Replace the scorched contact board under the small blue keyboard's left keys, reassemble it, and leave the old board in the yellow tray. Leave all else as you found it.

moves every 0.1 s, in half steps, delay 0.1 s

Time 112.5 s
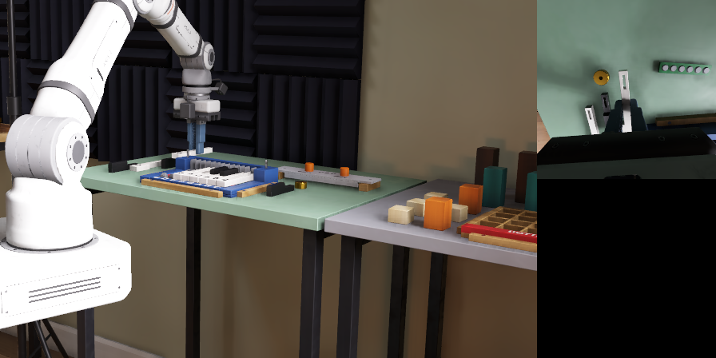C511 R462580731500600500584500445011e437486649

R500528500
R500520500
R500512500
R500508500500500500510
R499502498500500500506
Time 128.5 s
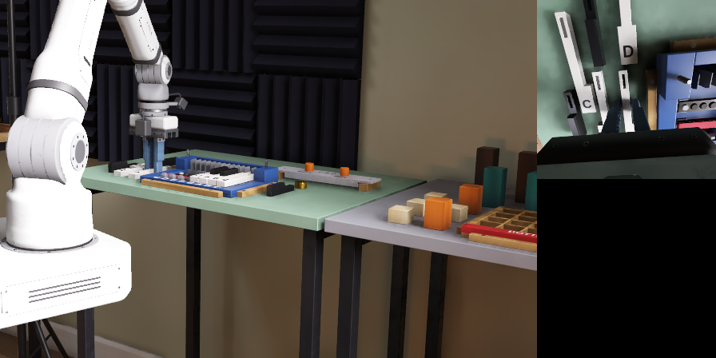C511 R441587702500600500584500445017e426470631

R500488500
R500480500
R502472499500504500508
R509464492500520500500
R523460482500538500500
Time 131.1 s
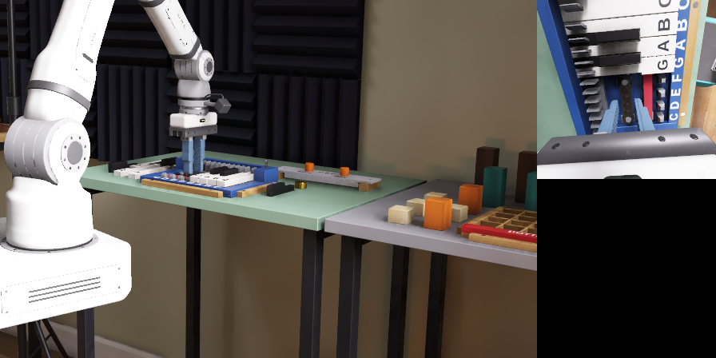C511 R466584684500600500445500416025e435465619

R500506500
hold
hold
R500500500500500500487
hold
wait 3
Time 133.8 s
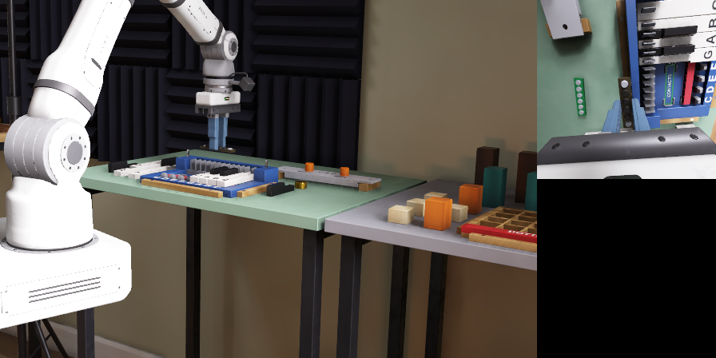C511 R479573706499600500446499416017e442473631

R517526530
R508516514
hold
R500498500
hold
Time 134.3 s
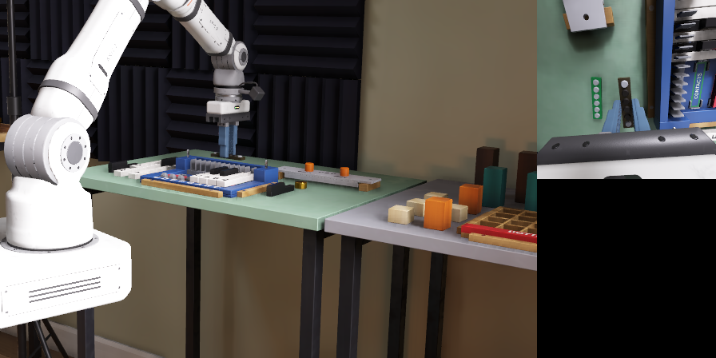C511 R483578713500600500446500416017e445479638

R500502500
R499510498
R499520498
R500528500
R500532500
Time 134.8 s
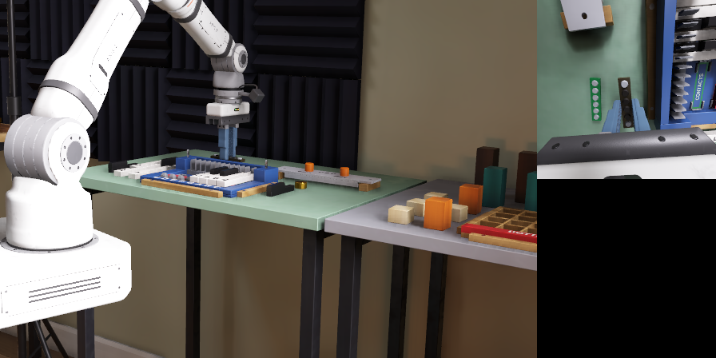C511 R483580713500600500446500416017e446480639

R500528500
R500520500
R500512500
R500508500499500498510
R500502500499500498508
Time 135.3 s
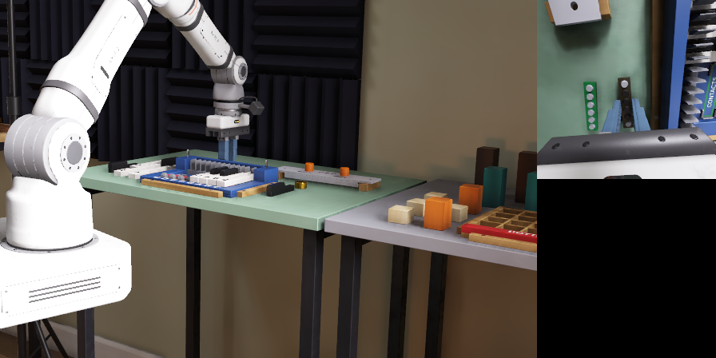C511 R483587713500600500446500416017e447482641

R500500500500500500500
hold
hold
hold
R499494498
R499488498
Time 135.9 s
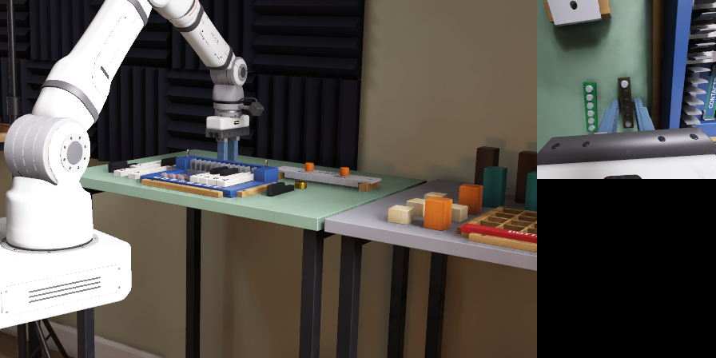C511 R483587713500600500446500416025e447482641

R500482500
R501476502
R507470512500504500500
R517466525500508500500
R528472540500510500500
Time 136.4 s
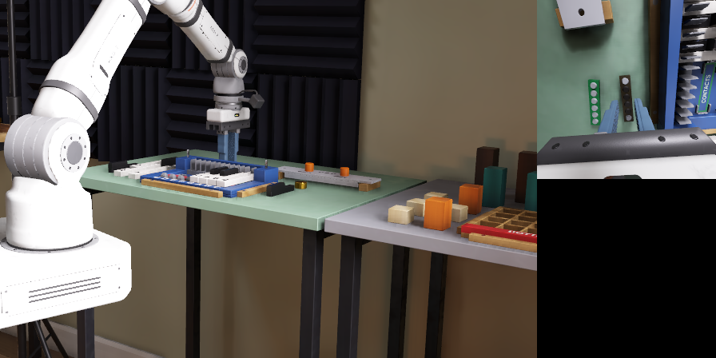C511 R484582714500600500445500417025e446481640

R535480546500512500500
R531492541500512500500
R522502530500508500500
R510504518500504500500
hold
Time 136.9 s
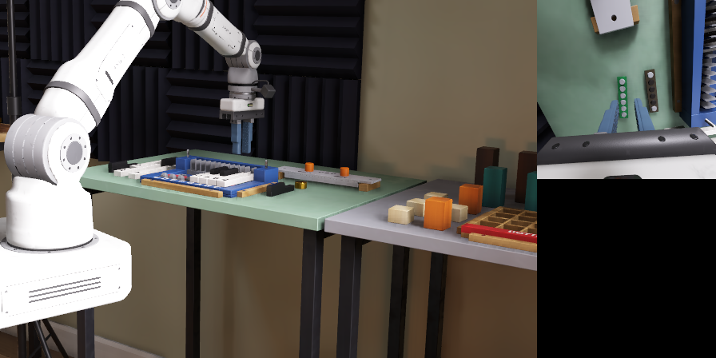C511 R491578725500600500437500422025e451489647

hold
R499498498
hold
hold
R497510503500504500500
R494520507500508500500
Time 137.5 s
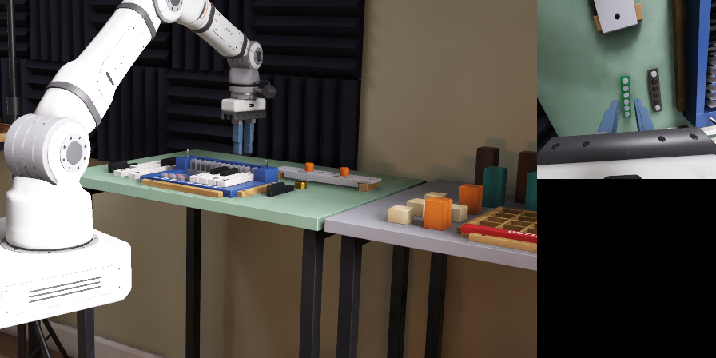C511 R491578725500600500437500423025e451489647

R496530506
R498532501
R500528500
R500520500
R500512500
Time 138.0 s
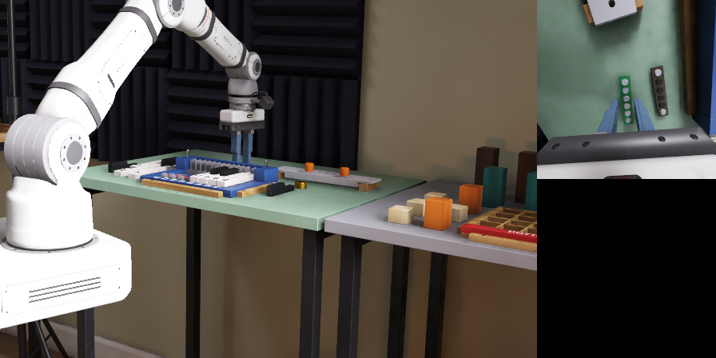C511 R491585726500600500434500425025e452492649

R499506498
hold
R500500500
R500500500502500499487
hold
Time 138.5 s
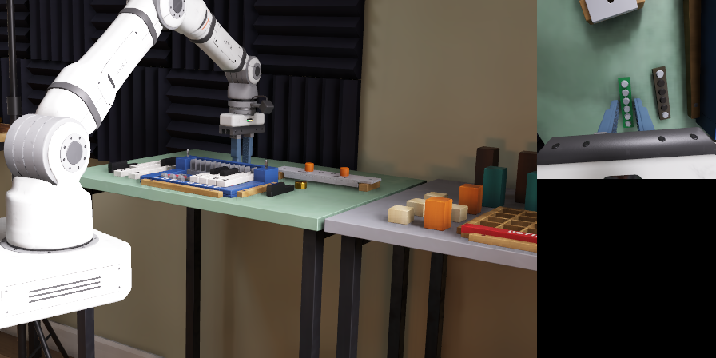C511 R491587726500600500434500425025e452493650

hold
hold
hold
hold
R500488500
R498474496
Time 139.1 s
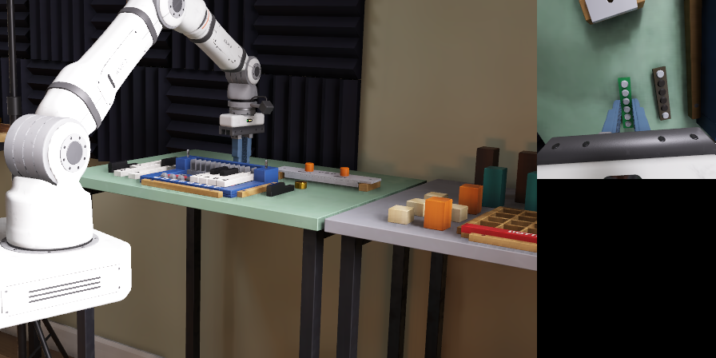C511 R491587726500600500434500425017e452492649

R490462482
R480460463498498501500
R467462442498494501500
R459466429500492500500
R455472421500492500500
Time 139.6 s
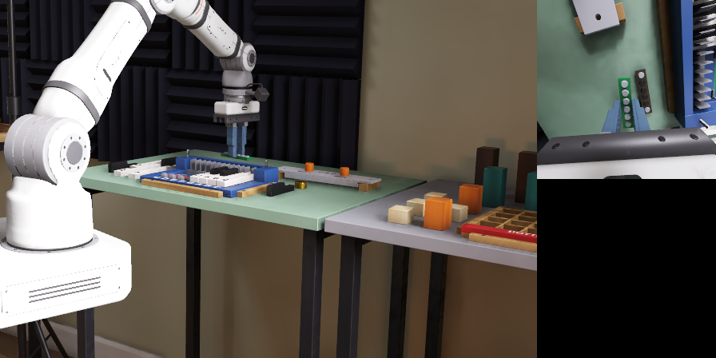C511 R487579719500600500435500424017e448484642

R454480418498492501500
R452486418498492501500
R452490418498492501500
R455496419500492500500
R458504427500492500500
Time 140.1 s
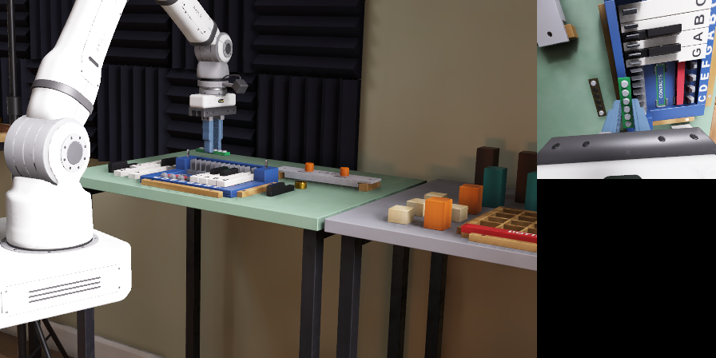C511 R474573697500600500441500419017e438469625

R466510441498494501500
R476516460498496501500
R489524481
R497528493
R500520500
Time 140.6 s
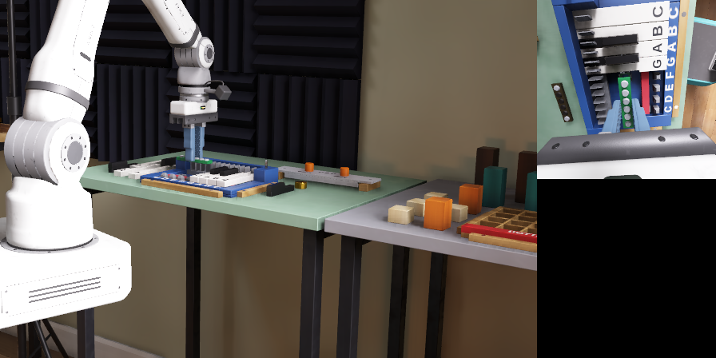C511 R466577684500600500445500416017e433464616

hold
hold
hold
R500510500498500496500
R502520499495498493500
